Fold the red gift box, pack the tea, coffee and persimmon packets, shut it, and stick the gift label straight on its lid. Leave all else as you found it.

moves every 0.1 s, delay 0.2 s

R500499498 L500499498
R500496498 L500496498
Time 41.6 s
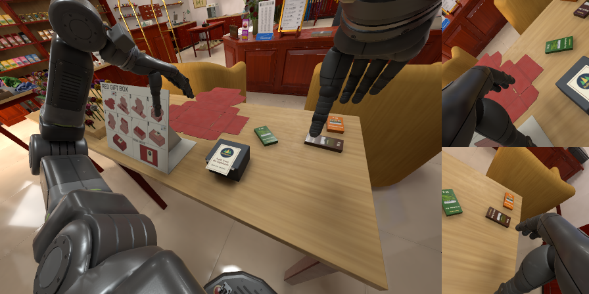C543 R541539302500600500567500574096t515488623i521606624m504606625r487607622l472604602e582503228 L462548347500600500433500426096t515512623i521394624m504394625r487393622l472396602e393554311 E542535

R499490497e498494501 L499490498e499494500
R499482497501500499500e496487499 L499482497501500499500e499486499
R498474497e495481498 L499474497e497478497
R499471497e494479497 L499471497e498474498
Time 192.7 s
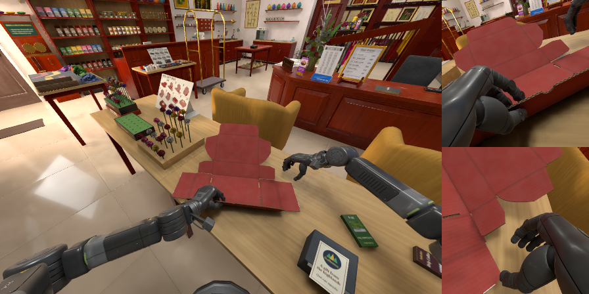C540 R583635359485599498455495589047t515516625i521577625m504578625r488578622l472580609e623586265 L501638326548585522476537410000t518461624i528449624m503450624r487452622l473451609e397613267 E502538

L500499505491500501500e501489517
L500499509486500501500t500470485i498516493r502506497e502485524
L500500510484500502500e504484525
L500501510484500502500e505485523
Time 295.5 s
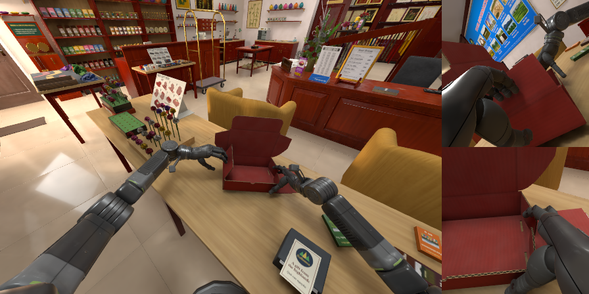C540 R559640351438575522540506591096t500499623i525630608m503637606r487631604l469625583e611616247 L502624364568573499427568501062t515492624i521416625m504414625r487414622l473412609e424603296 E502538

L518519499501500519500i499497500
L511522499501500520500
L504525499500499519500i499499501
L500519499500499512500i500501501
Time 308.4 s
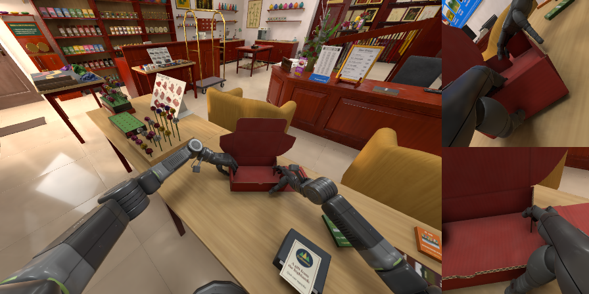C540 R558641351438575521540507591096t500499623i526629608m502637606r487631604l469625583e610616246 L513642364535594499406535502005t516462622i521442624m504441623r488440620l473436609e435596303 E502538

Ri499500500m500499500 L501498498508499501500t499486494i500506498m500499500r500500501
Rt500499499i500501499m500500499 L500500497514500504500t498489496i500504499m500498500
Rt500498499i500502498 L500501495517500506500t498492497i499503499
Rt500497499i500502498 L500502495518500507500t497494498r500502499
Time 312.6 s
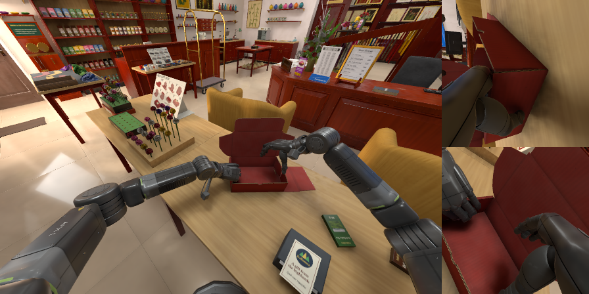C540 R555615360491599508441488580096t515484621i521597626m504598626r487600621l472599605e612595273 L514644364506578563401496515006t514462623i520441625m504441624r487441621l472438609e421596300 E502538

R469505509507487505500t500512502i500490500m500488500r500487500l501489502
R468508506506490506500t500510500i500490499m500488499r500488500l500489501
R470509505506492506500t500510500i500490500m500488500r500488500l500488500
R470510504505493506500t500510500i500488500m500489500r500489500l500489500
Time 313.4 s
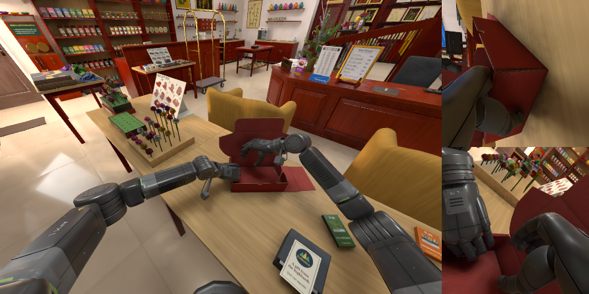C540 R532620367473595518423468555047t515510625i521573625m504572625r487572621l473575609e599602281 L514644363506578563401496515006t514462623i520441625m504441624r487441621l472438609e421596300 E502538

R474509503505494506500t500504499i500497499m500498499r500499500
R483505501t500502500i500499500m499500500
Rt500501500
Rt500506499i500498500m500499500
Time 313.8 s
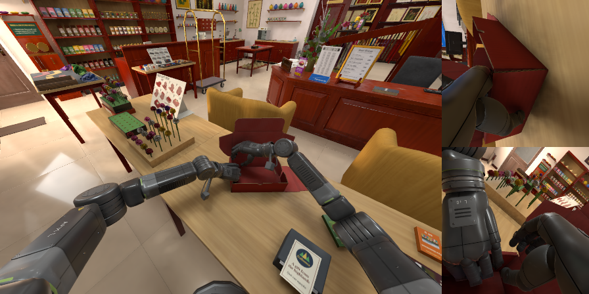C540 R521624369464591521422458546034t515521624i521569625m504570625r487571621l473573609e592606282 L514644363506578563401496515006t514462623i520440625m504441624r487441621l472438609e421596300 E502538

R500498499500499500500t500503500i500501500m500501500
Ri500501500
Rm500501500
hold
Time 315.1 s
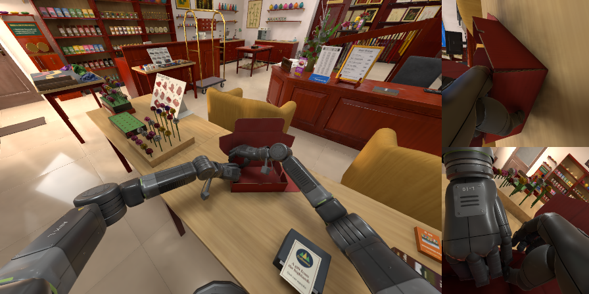C540 R519630370463591521421458545032t514523624i521570625m504571625r487571621l473573609e588609282 L514644363506578563401496515006t514462623i521440625m504441624r487441621l474440609e421596300 E502538

R500505499t501500500
R500505499
R500507499
Re501500500
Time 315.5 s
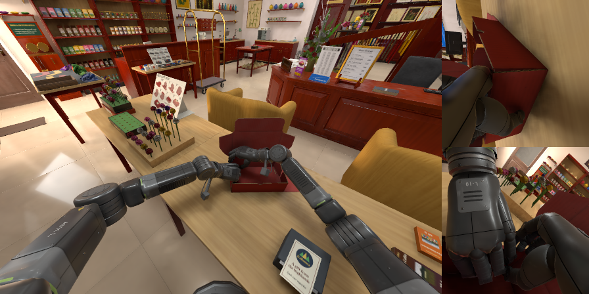C540 R519632370463591521421457545031t514524624i521570625m504571625r487571621l473573609e587610282 L514645363506578562401496515006t515462623i521440625m504442624r488442621l473440609e421596300 E502538

R499507499t502499500m500499501
hold
Rt502498500
hold
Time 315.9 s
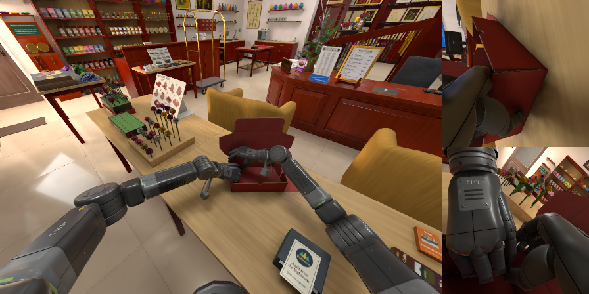C540 R519632371463590522422457544031t514524624i521570625m504571624r487571621l473573609e588609282 L514644364506578562401496515006t514462623i521440625m504442624r488442621l473440609e421596300 E502538

Rm500499502
hold
Rm500499502 Lt502488496i500509497m501503499r500501500l500501500
Lt503478491i499514495m501506498
Lt504472487i499518493m501507497r500502499
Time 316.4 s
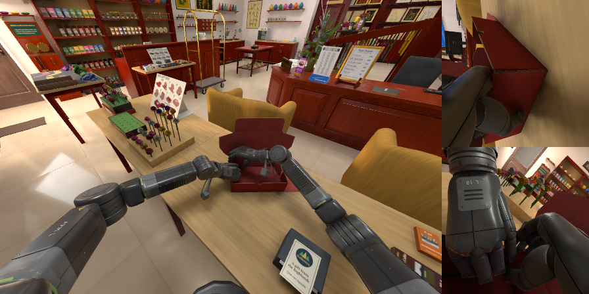C540 R519632371462590522422456544032t515523624i521570625m504570625r487571621l473573609e588609282 L514644364506578562401496515006t514462623i521441625m504442624r488442621l473440609e421596300 E502538

Lr500502499l500501500
R500503499t501498501m499499502 Lm500507497l500501500
R500492498 Lr500501500
R504480497498501498500 Ll500501500
R514470493498505498500
R527468489497508496500t500501500m500501499
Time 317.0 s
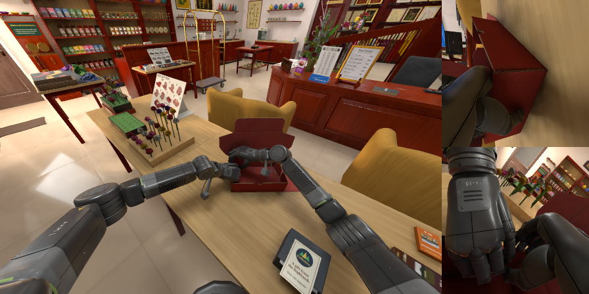C540 R519631371463590522421457545032t515522625i521570625m504570626r487571621l473573609e588609282 L514644364506578562401496515004t514460623i520441625m504442624r488443620l473442609e421596300 E502538

R538473485496511495500
R543476483495513494500m501501499
R544479482495514494500t499501499
R545479482495514494500
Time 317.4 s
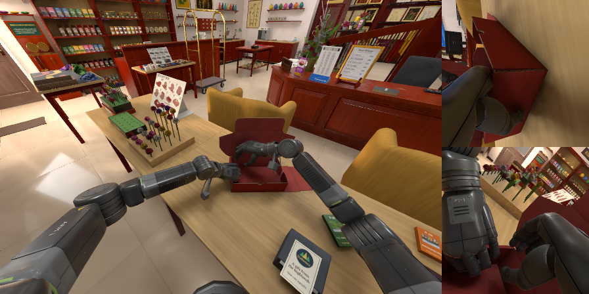C540 R528621367469593521424463554033t516522625i521570625m503570626r487571621l473573609e598605280 L514644363506578562401496515004t514460623i520441625m504442624r488443621l473443609e421596300 E502538

R544480482495513494500
R539482484496512495500
R524488490497508497500
hold
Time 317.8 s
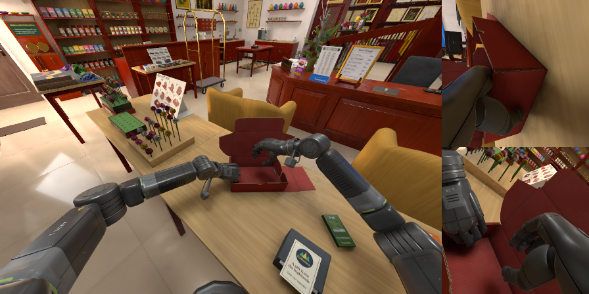C540 R546613360481596520433472569032t515523624i521570625m504570626r487571621l473573609e610599272 L514644363506578562401496515004t514460623i520441625m504442624r488443621l473443609e421596300 E502538

hold
hold
hold
hold
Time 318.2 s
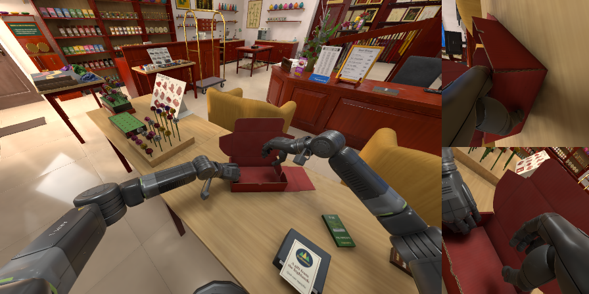C540 R553610358484597519438476575032t515523624i521570625m504570626r487571621l473573609e614597270 L514644364506578562401496515004t514460623i520441625m504442624r488443621l473443609e421596300 E502538

Ri500501500
Rt500495501i500507501m500503500r500501500
Rt500486502i500519502m500513501r500508502l499503500
Rt500475501i500526500m500524501r500521502l499513500
Rt501474499i500524498m500527500r500522501l500520498
Rt501481498m500519500r501519500l499524494
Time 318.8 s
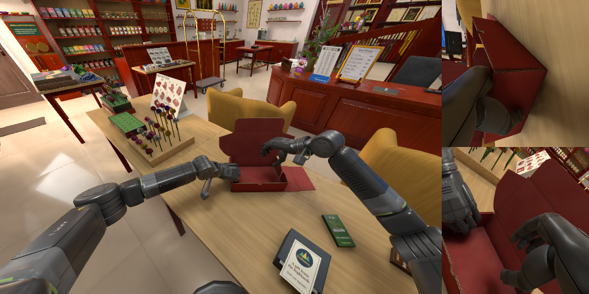C540 R553610358484597518438476574051t515514626i521583627m504578626r487576623l472575609e614597270 L514644363506578562401496515004t514460623i520441625m504442624r488443621l473443609e421596300 E502538

Rt500488498m500514498r500514498l501516494
Ri500503500r500511498l500509496
Rt500497499i500502500r500508498 Lm500508496l500501500
Rt500501500m499500500r500502500l499503499
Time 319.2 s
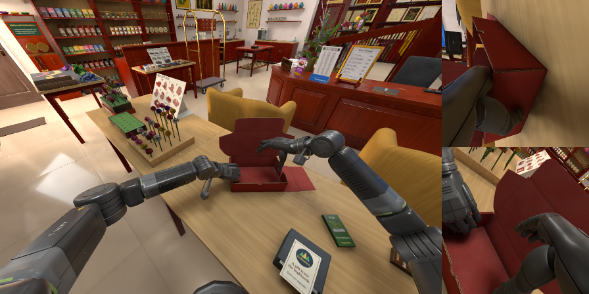C540 R553610358484597518438476574096t515490624i521602625m504604626r488600623l472601604e614597270 L514644363506578562401496515004t514460623i520441625m504442624r488443621l473443609e421596300 E502538

R502502495499504499500t500510501i500491501m500493500r500493500l500498501
R505507488496511497500t500515501i500488501m500488500r500488500l500493504
R508511482494517496500t500514501i500488500m500488500r500489500l500490505
R509512481493520496500t500512500i500491499m500488500r500488500l500489504
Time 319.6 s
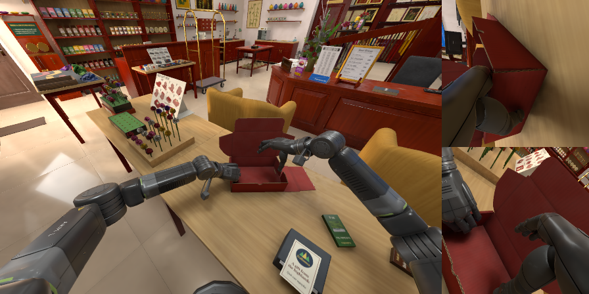C540 R553611357486597518440477577090t515495624i521598626m504602625r488600622l472601604e614597269 L514644363506578562401496515004t514460623i520441625m504443624r488443621l473443609e421596300 E502538

R509513481493520496500t500512500i500490500m500488500r500488500l500490503
R509513481493519496500t500513500i500489500m500488500r500488500l500489501
R508517483493518496500t500512500i500488500m500488500r500488500l500488500
R507522486494515497500t500510500i500488500m500488500r500488500l500489500
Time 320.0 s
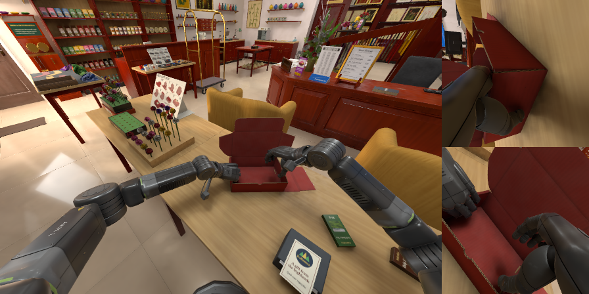C540 R557617349495599511461487591059t515511625i521585626m504586625r488585622l472587609e616598265 L514644364506578562401496515004t514460623i520441625m504443624r488443621l473443609e421596300 E502538

R504528491496510497500t500508500i500493500m500488500r500490500l500494500
R502530496t500502500i500495500m500495500r500495500l500495500
R500530500i500499500r500497500l500496500
R499529501500500500500t500506498i500494499m500499499
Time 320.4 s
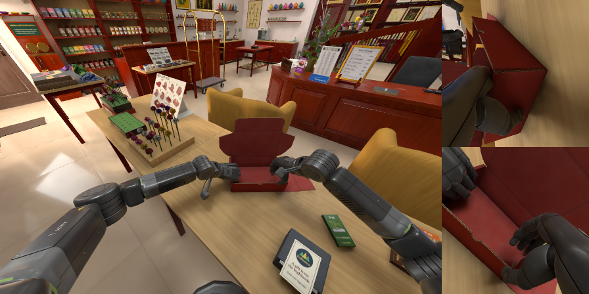C540 R560626344500600505478495597033t515523625i521572626m504571625r488571622l473575609e616601263 L514644364506578562401496515004t514460623i520441625m504443624r488443621l473443609e421596300 E502538

R499522500t500502500i500498500m500498500
R499511500t500506499i500496499m500498500
Rt500498500i500501500
Rt500498500
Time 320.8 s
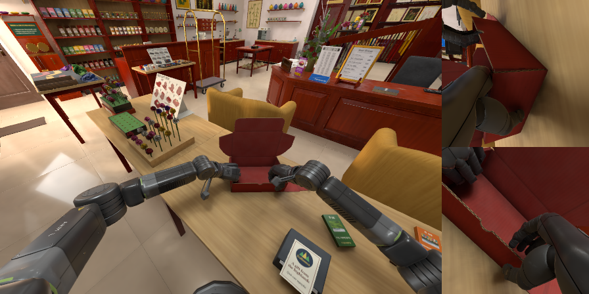C540 R560637345500600504479496598028t515526624i521568625m504570625r488569622l473572609e615604260 L514644364506578562401496515004t514460623i520441625m504443624r488443621l473443609e421596300 E502538

hold
Rt500502500i500498500m500497500r500496500l500497500
Ri500496500m500495500r500495500l500495500
Rt500503500r500495500l500495500
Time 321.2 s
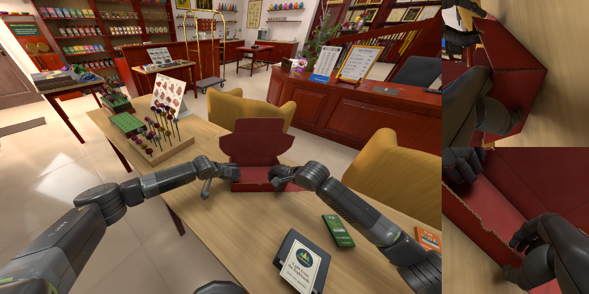C540 R560637345500600505478496598029t515525624i521568625m504569625r488569622l473572609e615605260 L514644364506578562401496515004t514460623i520441625m504443624r488443621l473443609e421596300 E502538

Rt500503500i500496500m500495500r500495500l500495500
Ri500496500m500495500r500495500l500495500
Rt500503500i500496500m500495500r500495500l500495500
Rt500503500i500496500m500495500r500495500l500495500
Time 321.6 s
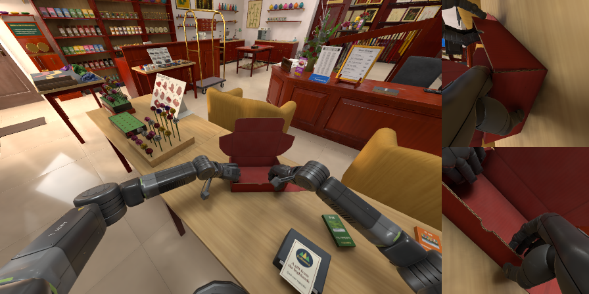C540 R560637345500600505478495598020t515529624i521564625m504563625r488563622l473565609e615605260 L514644364506578562401496515004t514460623i520441625m504443624r488443621l473443609e421596300 E502538

Rt499503500i500496500m500495500r500495500l500495500
Rt499503500i500496500m500495500r500495500l500495500
Rt500503500i500496500m500495500r500494500l500495500
Rt500504500i500496500m500495500l500495500
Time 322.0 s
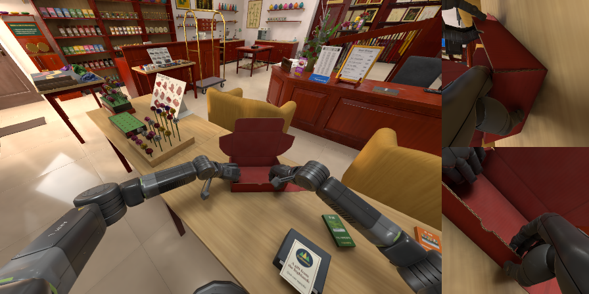C540 R560637345500600505479495598011t515532624i521559625m504557625r488556622l473559609e615605260 L514644364506578562401496515004t514460623i520441625m504443624r488443621l473443609e421596300 E502538

Rt500504500i500496500m500496500
Rt500504500i500495500
Rt500504500i500497500
Rt500501500i500499500r500498500l500498500
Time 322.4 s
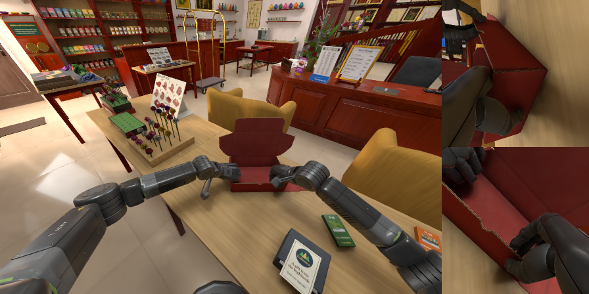C540 R560637345500600505479495598002t515536624i521554626m504551625r488551622l473554609e615605259 L514644364506578562401496515004t514460623i520441625m504443624r488443621l473443609e421596300 E502538

Rt501513495i499493496m500496498r500496500l500496500
Rt503525489i498486493m501493496
Rt504531484i498482491m501491495 Li500518493r500500501l500501500
R498498497t504529485 L498499498
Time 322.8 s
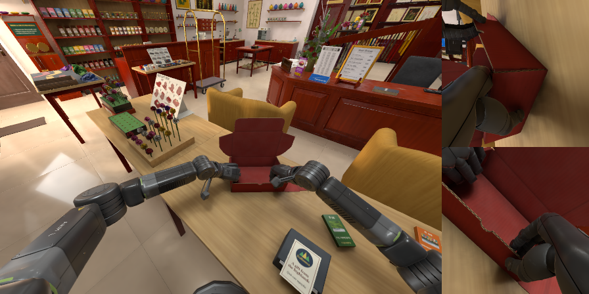C540 R560637345500600505479496598000t515538624i521553625m504550625r488549622l472551610e615605260 L514644364506578562401496515004t514460623i520441625m504443624r488443621l473443609e421596300 E502538

R492497489498501500500i499482492m500491495 L493499491501501500500
R485497481497502500500t502528486 L487499482501502500500r500504498l500501500
R480497476498502500500e499503499 L482499477500502500500
R480498474499502500500r501495497 L481499477500502500500
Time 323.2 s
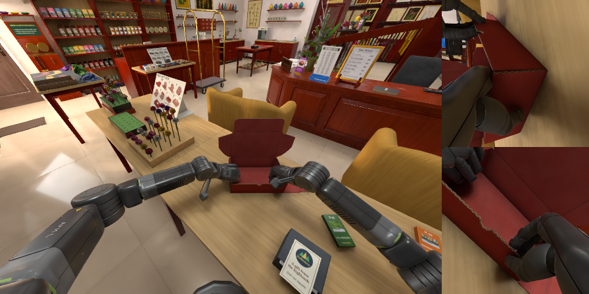C540 R558636342500600503480497598000t517540623i522553625m504550625r488548622l473549609e615605259 L512644361507578562401496516004t514460623i519441625m504443624r488443622l473444609e420596299 E502538

R481499474500502500500 L483499477500502500500
R484501476 L485499479
R490501485 L490499487500501500500
R495500493
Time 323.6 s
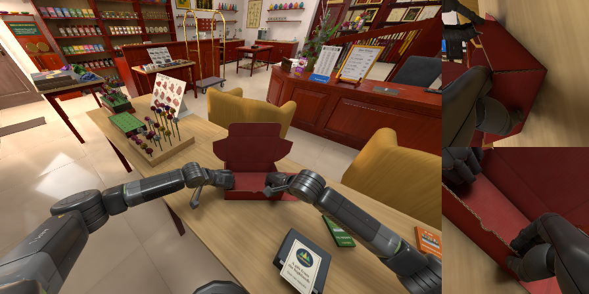C540 R551636333500600502482498598000t516540623i521553625m503550625r488547621l473549609e614607258 L506644353508578562402496518004t514460623i519441625m504443624r487445621l473445609e411596295 E502538

R499499499
L500499500t503473487r501502500
hold
hold
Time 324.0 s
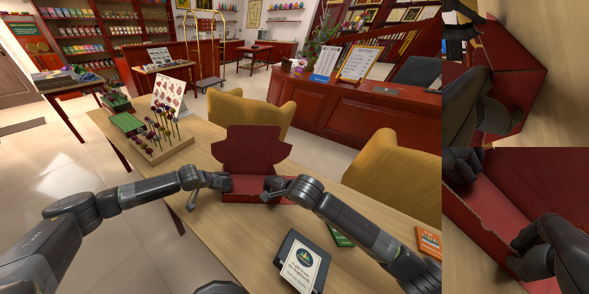C540 R549636330500600502482498598000t516540623i521553625m503550625r488547621l473549609e614608257 L504644351509578562402496519004t514460623i519441625m504443624r487444621l473445609e408596293 E502538

hold
L500500499
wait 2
Rt501520491i499487494m501494497r501498499
Rt500506498i500496499m500498499r500499500
Rt500499500i500501500m500501500r500501500l500501500
Rt500499500i500502500m500502500r500501500l500502500 L500500500
Rt500499500i500502500m500502500r500503500l500503500
Rt500499500i500502500m500503500r500503500l500503500
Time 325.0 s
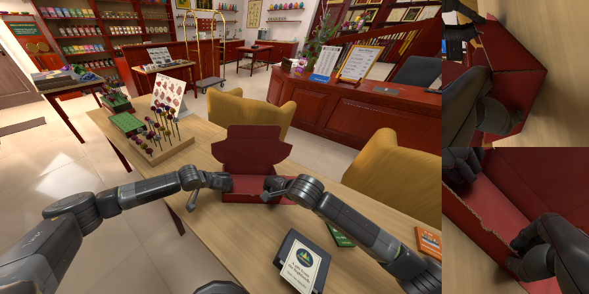C540 R550636330500600502482498598000t516538624i521554626m503550625r488547622l473550609e614608257 L504644351509578562402496519004t514460623i519441625m504443624r488444622l473445609e408596293 E502538

Rt500494500i500506500m500508500r500507500l500506500
Rt500488501i500511500m500511500r500518501l499514500
Rt499484501i500515500m501516500r500522501l500522500
Rt499483501i500517500m501517501r500522500l499517501
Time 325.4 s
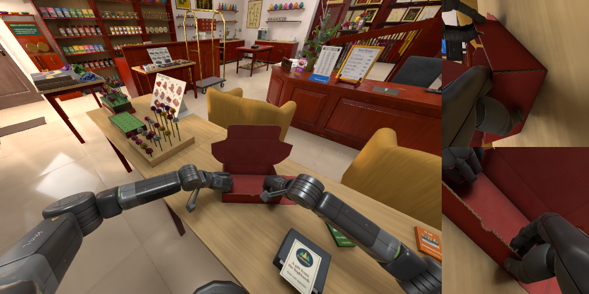C540 R550636330500600502483498598005t516535624i521557626m503555625r488551621l473554609e614608257 L504644351509578562402496519004t514461623i519441625m504443624r488444622l473445609e408596293 E502538

Rt500489500m501514501r500513499l500512500
Rt500495500m500508500l500508499
hold
hold
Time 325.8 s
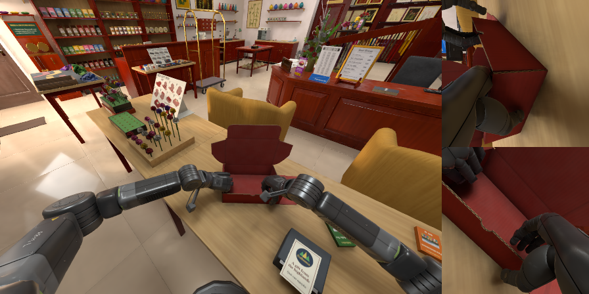C540 R550636330500600502482498598043t515517625i521576626m504574626r488576622l472575610e614608257 L504644351509578562402496519004t514461623i519441625m504443624r488444622l473445609e408596293 E502538

hold
hold
R500497499
R499488499
R499478499500501500500
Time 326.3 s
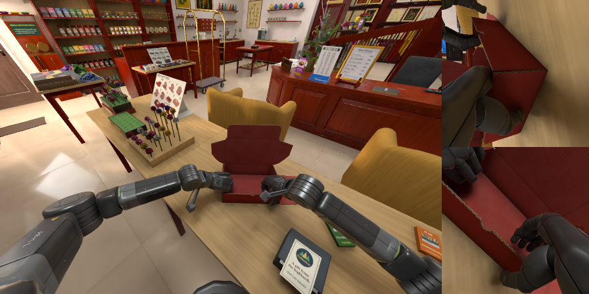C540 R550636330500600502482498598046t515516625i521578626m504577625r488578621l472580609e614608257 L504644351509578562402496519004t514461623i519441625m504443624r488444622l473445609e408596293 E502538

R499472499
R499471499
R499471500
R499474499
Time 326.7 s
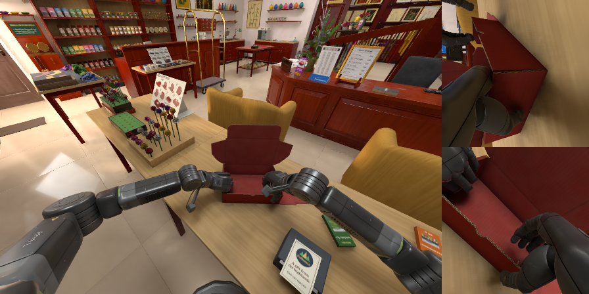C540 R550628330500600502483498599046t515516625i521578626m504577625r488578621l472581609e614606260 L504644351509578562402496519004t514461623i519441625m504443624r488444622l473445609e408596293 E502538

R499483499
hold
hold
hold
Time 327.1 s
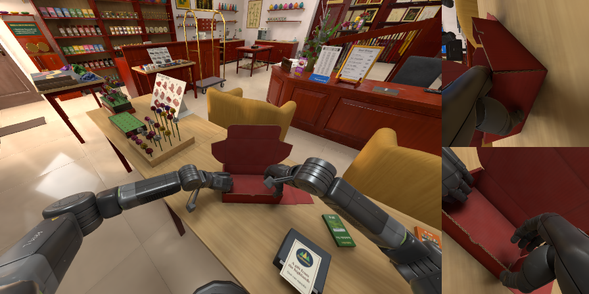C540 R549620330500600502483498599046t515516625i521578626m504577625r488578621l472581609e614603264 L504644351509578562402496519004t514461623i519441625m504443624r488444622l473445609e408596293 E502538

R515496501503494501500t500498500i500502500m500502500r500502500l500501500
R531493502507487503500t500497500m500503500r500503500l500502500
R542491502510484505500i500502500 Lt504473487i501519492r499502499
R542491502510483505500
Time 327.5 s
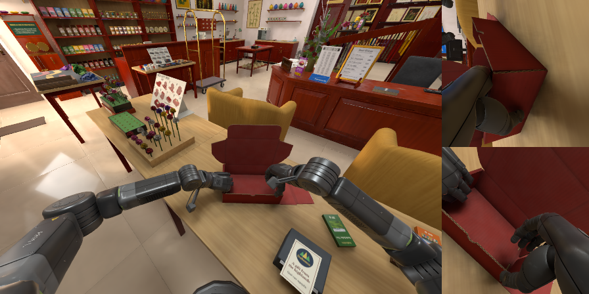C540 R553619330499600504479496598048t515515625i521579626m504578625r488579621l472581609e615603262 L505644351509578562402496519004t514460623i519441625m504443624r488444622l473445609e408596293 E502538

R540491502510483505500
R540491503510483505500
R540492503510483505500
R541494504509483505500
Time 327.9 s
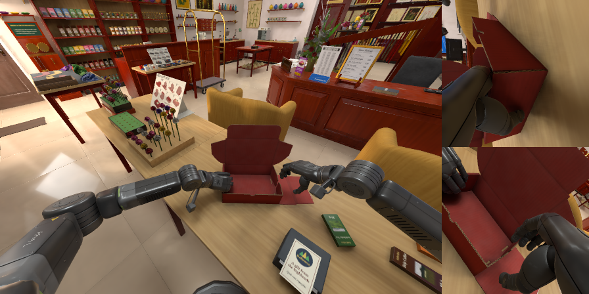C540 R568616332490598516457481589052t515513625i521580626m504580625r487581621l472582609e629590245 L504644351509578562402496519004t514461623i520441625m504443624r487444621l473445609e408596293 E502538

R539499505509484505500
R539506507508484505500 L499500499500500499500
R538515508507484506500 L498499499500500495500
R536523508507483507500 L497498500500500490500
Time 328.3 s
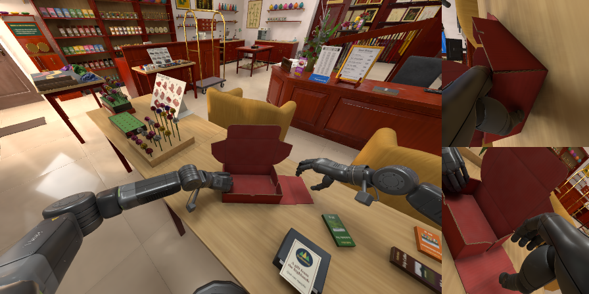C540 R584615334479595525441468574052t515513625i521580626m504580625r487581621l472582609e636576233 L504644351509578562402496519004t514461623i520441625m504443624r487444621l473445609e408596293 E502538

R532528506507482508500 L497497500500500487500
R526528505507482508500 L497496501500500486500
R518526502507484509500 L498496500500500490500
R513525501507485510500
